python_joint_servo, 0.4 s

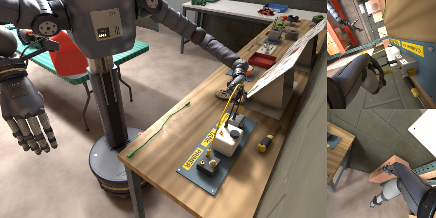R joints -26 121 19 115 82 -42 51, 523 -342 271, 0 0 -100, 100 0 0, 96, tips 15 -12 123, 21 106 124, 4 106 125, -13 107 122, -28 104 102. L joints 24 54 -29 74 140 -48 -163, 624 345 114, 91 -22 -35, 19 97 -12, 0, tips 18 -37 106, 19 -52 108, 7 -45 62, -10 -43 56, -22 -42 51. Torso joints 766. Base. Camera 977 -294 626, -64 43 -63, 56 83 0
right.servo_j([-0.457, 2.110, 0.338, 2.014, 1.427, -0.731, 0.894])
right.gripper.move(0.096)
right.move_thumb(0.015, -0.012, 0.123)
right.move_index(0.021, 0.106, 0.124)
right.move_middle(0.004, 0.106, 0.125)
right.move_ring(-0.013, 0.107, 0.122)
right.move_little(-0.028, 0.104, 0.102)
left.servo_j([0.416, 0.949, -0.504, 1.292, 2.452, -0.834, -2.841])
left.gripper.move(0.000)
left.move_thumb(0.018, -0.037, 0.106)
left.move_index(0.019, -0.052, 0.108)
left.move_middle(0.007, -0.045, 0.062)
left.move_ring(-0.010, -0.043, 0.056)
left.move_little(-0.022, -0.042, 0.051)
torso.move(0.766)
base.move(0.000, 0.000, 0.000)

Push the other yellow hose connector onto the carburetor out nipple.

left.move_thumb(0.018, -0.042, 0.104)
left.move_index(0.020, -0.046, 0.104)
left.move_middle(0.007, -0.045, 0.063)
left.move_ring(-0.010, -0.042, 0.057)
left.move_little(-0.022, -0.042, 0.052)
